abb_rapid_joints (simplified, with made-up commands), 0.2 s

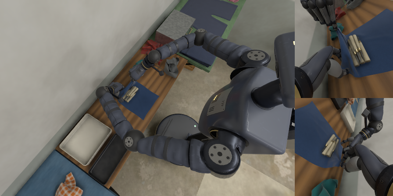R joints 67 32 -82 94 61 -44 -25, 585 -26 94, 41 -6 -91, 14 99 0, 0, tips 15 40 124, 16 55 125, 6 45 63, -10 43 56, -22 42 51. L joints 60 19 -63 50 93 -66 -69, 627 93 18, 0 0 -100, -8 100 0, 32, tips 15 -24 124, 24 -70 125, 6 -71 125, -9 -40 65, -21 -39 59. Torso joints 714. Base. Camera 311 347 876, 14 -35 -92, -85 -52 7
T_ROB_R: MoveAbsJ [66.6,31.7,-81.8,94.1,61.2,-44.3,-24.8], v10, fine, tool0;
T_ROB_R: g_MoveTo 0.0;
T_ROB_R: Set_thumb [14.8,40.3,123.6];
T_ROB_R: Set_index [16.3,54.6,124.5];
T_ROB_R: Set_middle [6.5,44.8,62.9];
T_ROB_R: Set_ring [-10.5,43.0,55.8];
T_ROB_R: Set_little [-22.1,41.9,51.0];
T_ROB_L: MoveAbsJ [59.8,19.1,-63.4,49.6,93.1,-66.2,-69.1], v10, fine, tool0;
T_ROB_L: g_MoveTo 31.7;
T_ROB_L: Set_thumb [15.1,-23.8,124.2];
T_ROB_L: Set_index [23.7,-70.4,125.2];
T_ROB_L: Set_middle [6.4,-70.5,125.1];
T_ROB_L: Set_ring [-9.5,-40.1,65.5];
T_ROB_L: Set_little [-20.9,-39.4,59.3];
Set_torso [713.5];
Set_base [0.0,0.0,0.0];

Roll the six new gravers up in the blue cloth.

T_ROB_R: Set_thumb [15.8,47.4,121.3];
T_ROB_R: Set_index [17.4,47.8,122.1];
T_ROB_R: Set_middle [6.4,44.6,63.1];
T_ROB_R: Set_ring [-10.2,42.7,55.9];
T_ROB_R: Set_little [-21.4,41.2,51.2];
T_ROB_L: MoveAbsJ [60.1,18.9,-63.1,48.5,93.4,-66.6,-69.9], v30, fine, tool0;
T_ROB_L: g_MoveTo 5.9;
T_ROB_L: Set_thumb [17.1,-44.8,118.2];
T_ROB_L: Set_index [22.7,-60.4,123.2];
T_ROB_L: Set_middle [6.3,-60.5,122.1];
T_ROB_L: Set_ring [-9.5,-40.1,62.5];
T_ROB_L: Set_little [-21.1,-39.4,57.2];
Set_base [0.1,0.0,0.0];
